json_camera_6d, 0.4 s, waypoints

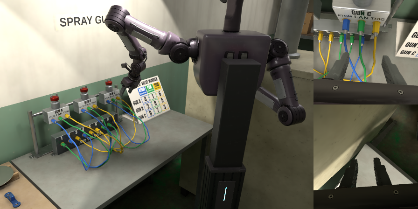R 465 -2 1631, -12 64 76, -7 76 -65, 28. L -185 -71 1552, -41 65 64, 65 -28 70, 60. Base. Camera 846, 3 -92 -40
{"right": {"position": [0.465, -0.002, 1.631], "rotation": [0.991, 0.128, 0.049, -0.066, 0.758, -0.649], "gripper": 0.028}, "left": {"position": [-0.185, -0.071, 1.552], "rotation": [-0.638, -0.703, 0.314, 0.654, -0.279, 0.703], "gripper": 0.060}, "base": [0.000, 0.000, 0.000]}

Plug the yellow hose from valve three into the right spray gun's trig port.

{"right": {"position": [0.465, -0.002, 1.630], "rotation": [0.991, 0.127, 0.049, -0.065, 0.758, -0.649], "gripper": 0.028}, "left": {"position": [-0.179, -0.056, 1.486], "rotation": [-0.639, -0.701, 0.316, 0.654, -0.280, 0.703], "gripper": 0.075}, "base": [0.000, 0.000, 0.000]}
